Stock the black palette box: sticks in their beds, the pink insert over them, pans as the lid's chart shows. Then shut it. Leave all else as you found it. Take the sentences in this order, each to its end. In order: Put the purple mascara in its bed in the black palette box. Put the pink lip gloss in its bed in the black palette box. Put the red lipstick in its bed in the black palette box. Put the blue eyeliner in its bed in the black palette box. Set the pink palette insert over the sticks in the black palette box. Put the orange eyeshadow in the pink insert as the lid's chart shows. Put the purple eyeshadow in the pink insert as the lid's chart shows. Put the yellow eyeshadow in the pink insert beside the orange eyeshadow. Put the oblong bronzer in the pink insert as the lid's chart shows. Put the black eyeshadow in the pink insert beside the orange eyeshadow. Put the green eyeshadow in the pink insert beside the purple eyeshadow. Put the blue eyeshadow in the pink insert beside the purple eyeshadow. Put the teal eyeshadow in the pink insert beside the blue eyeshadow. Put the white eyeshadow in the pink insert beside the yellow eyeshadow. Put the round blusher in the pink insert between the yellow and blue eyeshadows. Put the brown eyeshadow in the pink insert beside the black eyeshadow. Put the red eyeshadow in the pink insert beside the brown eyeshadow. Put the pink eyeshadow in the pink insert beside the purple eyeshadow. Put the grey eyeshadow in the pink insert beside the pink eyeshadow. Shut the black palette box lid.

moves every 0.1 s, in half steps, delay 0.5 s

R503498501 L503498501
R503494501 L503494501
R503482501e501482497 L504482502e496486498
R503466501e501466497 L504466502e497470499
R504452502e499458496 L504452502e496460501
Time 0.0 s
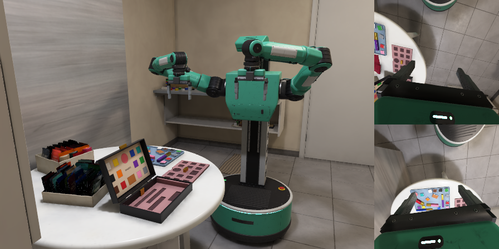C515 R490573651500600500594500465110e453532737 L571562571500600501594500465110e656520604

R502446503e501458494 L503448501e493460500
R501452502e499456496 L501452502e494460499
R503454501e502454496 L501454502e494460499
R504456502e501456494 L503458501e497462499
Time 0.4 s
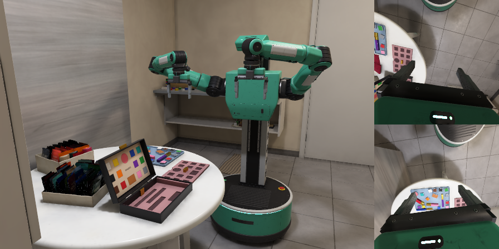C515 R489570651501600500594499465110e453531737 L570560570500600501594500465110e656519604

R504456502e499458496 L504458502e497462499
R503458501e499458496 L504460502e496462498
R503458501e499458496 L504458502e496462498
R503462501e499458496 L503462501e496462498
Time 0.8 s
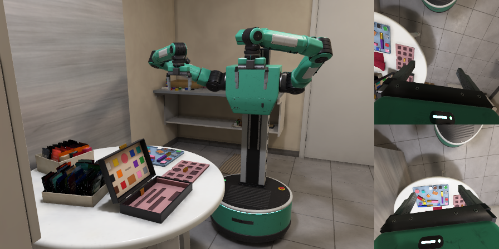C515 R489560651501600500594499465110e453522737 L570549571500600501594500465110e656510604

R504472502e499464498 L503472501e498468497
hold
hold
hold
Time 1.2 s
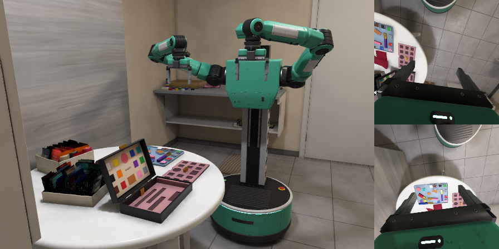C515 R490551651500600500594500465110e453513737 L571540571500600501594500465110e656501604

hold
hold
B500500499
B503501494
